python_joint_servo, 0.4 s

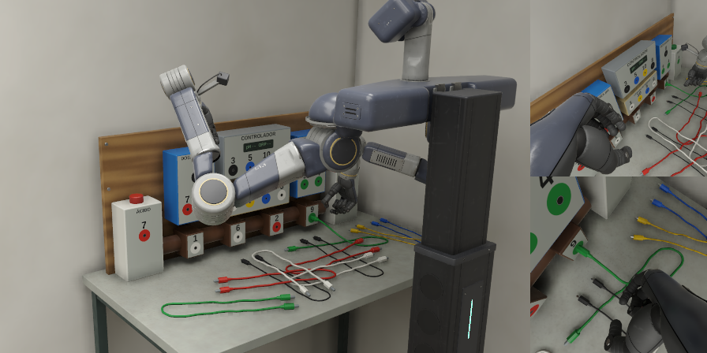R joints 53 48 -78 98 43 -92 126, 494 -183 121, 20 62 -76, 11 -78 -61, 13, tips 17 27 106, 17 67 108, 6 43 74, -10 40 66, -21 39 59. L joints 72 74 -41 93 104 -99 0, 425 302 422, -10 -39 -92, -86 49 -11, 23, tips 15 -27 125, 21 -66 125, 4 -66 125, -12 -67 122, -28 -69 109. Torso joints 643. Base. Camera -927 1211 769, 76 -60 -26, -62 -78 1
right.servo_j([0.933, 0.841, -1.365, 1.710, 0.744, -1.614, 2.199])
right.gripper.move(0.013)
right.move_thumb(0.017, 0.027, 0.106)
right.move_index(0.017, 0.067, 0.108)
right.move_middle(0.006, 0.043, 0.074)
right.move_ring(-0.010, 0.040, 0.066)
right.move_little(-0.021, 0.039, 0.059)
left.servo_j([1.248, 1.299, -0.713, 1.618, 1.822, -1.735, -0.001])
left.gripper.move(0.023)
left.move_thumb(0.015, -0.027, 0.125)
left.move_index(0.021, -0.066, 0.125)
left.move_middle(0.004, -0.066, 0.125)
left.move_ring(-0.012, -0.067, 0.122)
left.move_little(-0.028, -0.069, 0.109)
torso.move(0.643)
base.move(0.000, 0.000, 0.000)

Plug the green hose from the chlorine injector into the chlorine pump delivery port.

right.servo_j([0.742, 0.918, -1.550, 1.738, 0.518, -1.568, 2.145])
right.move_thumb(0.018, 0.027, 0.106)
right.move_little(-0.021, 0.040, 0.060)
left.servo_j([1.248, 1.300, -0.712, 1.618, 1.823, -1.736, 0.000])
left.move_ring(-0.012, -0.066, 0.122)
